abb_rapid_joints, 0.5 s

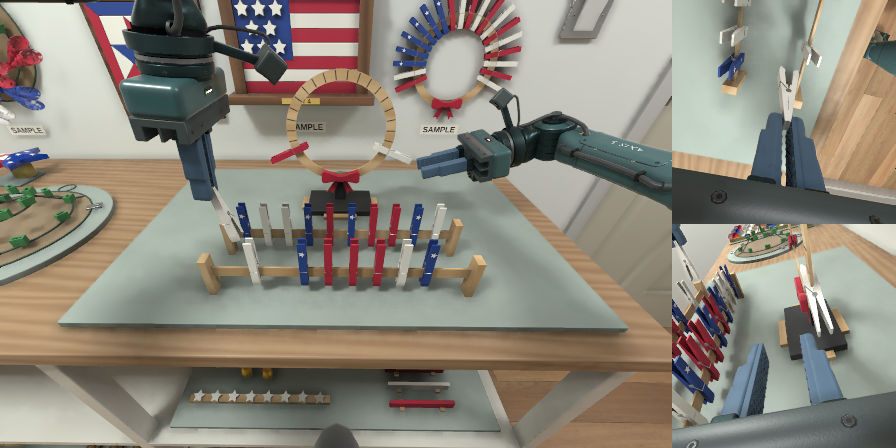R joints 94 44 -96 60 -12 73 -87, 585 -164 968, 2 96 -27, 100 -2 0, 28. L joints 137 34 -110 99 -54 97 -32, 405 157 1026, 0 8 -100, -100 1 0, 6. Torso joints 243. Base. Camera 116 0 1185, 80 0 -60, 0 -100 0
T_ROB_R: MoveAbsJ [93.7,43.6,-96.0,59.9,-11.6,73.1,-86.8], vmax, fine, tool0;
T_ROB_R: g_MoveTo 28.5;
T_ROB_L: MoveAbsJ [136.6,34.1,-110.3,99.2,-54.3,96.9,-31.7], vmax, fine, tool0;
T_ROB_L: g_MoveTo 5.6;
Set_torso [242.5];
Set_base [0.0,0.0,0.0];

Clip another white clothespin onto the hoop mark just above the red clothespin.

T_ROB_R: MoveAbsJ [110.7,46.1,-104.7,77.4,-28.6,68.5,-67.3], vmax, fine, tool0;
T_ROB_L: MoveAbsJ [129.8,41.4,-105.8,88.1,-49.8,90.9,-43.5], vmax, fine, tool0;
T_ROB_L: g_MoveTo 0.0;
